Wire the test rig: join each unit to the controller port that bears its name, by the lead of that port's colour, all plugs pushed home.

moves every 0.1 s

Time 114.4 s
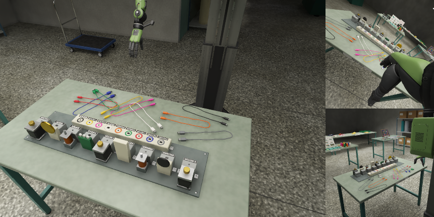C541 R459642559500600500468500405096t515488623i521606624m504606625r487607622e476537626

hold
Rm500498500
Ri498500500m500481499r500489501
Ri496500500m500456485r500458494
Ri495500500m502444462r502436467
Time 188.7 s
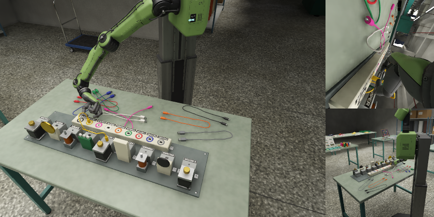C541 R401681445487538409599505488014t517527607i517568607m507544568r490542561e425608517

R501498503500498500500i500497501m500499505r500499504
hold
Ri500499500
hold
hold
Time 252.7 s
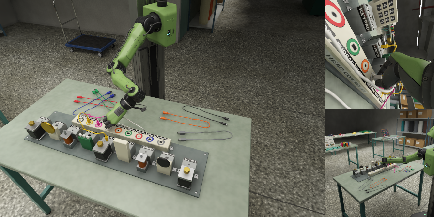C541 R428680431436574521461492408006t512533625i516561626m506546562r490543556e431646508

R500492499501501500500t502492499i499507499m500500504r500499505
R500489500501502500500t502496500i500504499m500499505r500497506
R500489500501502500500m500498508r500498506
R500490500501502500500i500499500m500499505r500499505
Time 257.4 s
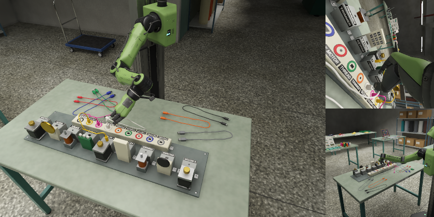C541 R442667427440579513472495404017t514525624i515569625m507544573r490541566e438644503

R500499500
hold
hold
hold
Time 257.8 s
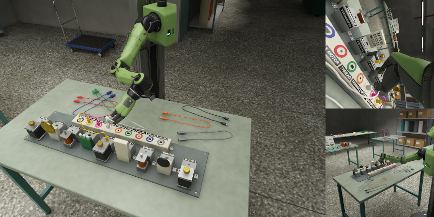C541 R443666426441579513472495404017t514525624i515569625m506543574r490541566e438644503

Rt501499501i500502501
Rt500491502i499511502
Rt500478502i499523501
Rt500469499i500530498
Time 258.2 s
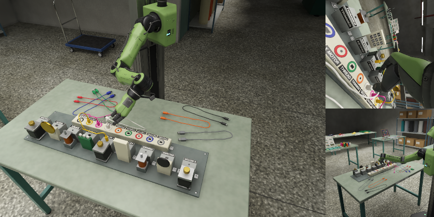C541 R443666426441579513472495404030t515516626i515580627m506544575r490541566e438644503

Rt501472497i501526496
Rt501482497i501515497
hold
hold
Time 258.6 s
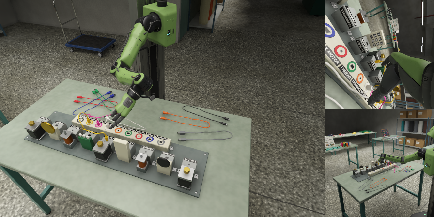C541 R443666426441579513472495404071t515489623i515606624m506544575r490541566e438644503

hold
R506499496494496500500t500512502i500492502
R514497491488490499500i500488502
R523494489483485497500t500513501i500489501
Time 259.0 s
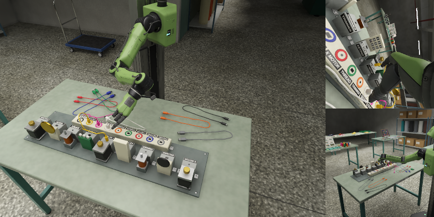C541 R444666425440580506476489403064t515493624i515601625m506544575r490541566e435645505

R530492489480481496500t500509497i500488495
R534494490481478494500t500509492i500489490
R535496491483477493500t500511485i501487482
R536498493485476491500t500510484i501489486
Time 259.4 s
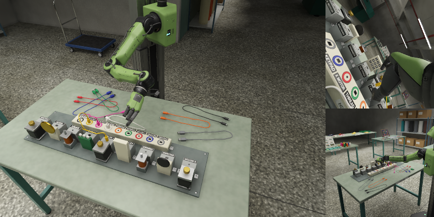C541 R459663418452580463506461408038t516510618i516582616m506544575r490541566e426642509

R536499494488475490500t501511489i501490492
R534500496492475490500t501512494i501490498
R531501498495475491500t501510498i500495500
R528502501498475491500t500503499i500495500
